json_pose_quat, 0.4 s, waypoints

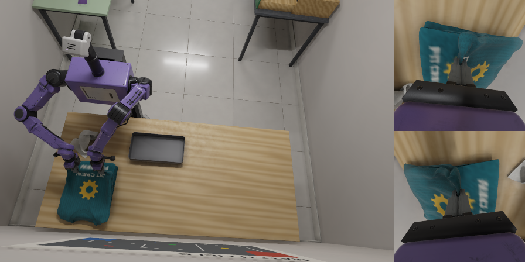R 533 -146 919, 36 1 -93, -93 -2 -36, 6. L 529 14 917, 36 1 -93, 93 3 36, 5. Base. Camera 822 492 2479, -38 6 -92, -7 99 10
{"right": {"position": [0.533, -0.146, 0.919], "rotation": [0.132, -0.705, 0.686, -0.127], "gripper": 0.006}, "left": {"position": [0.529, 0.014, 0.917], "rotation": [0.128, 0.685, 0.705, 0.132], "gripper": 0.005}, "base": [0.000, 0.000, 0.000]}

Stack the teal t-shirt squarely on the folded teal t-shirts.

{"right": {"position": [0.497, -0.146, 0.881], "rotation": [0.094, -0.711, 0.692, -0.089], "gripper": 0.004}, "left": {"position": [0.493, 0.013, 0.880], "rotation": [0.091, 0.691, 0.711, 0.093], "gripper": 0.003}}
